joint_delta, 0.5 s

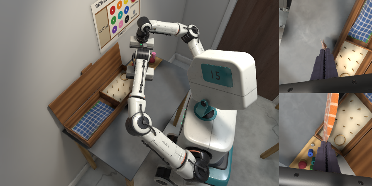R joints 123 47 -95 84 -71 107 -68, 485 -281 232, 8 3 -100, 95 30 9, 2. L joints 120 -5 -83 67 111 -105 3, 420 -73 232, 8 3 -100, 95 30 8, 2. Torso joints 205. Base. Camera 200 529 1107, 19 -55 -81, -94 -34 1

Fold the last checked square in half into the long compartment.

R520465472507509468563503 L508555477538500523443503 B500500500
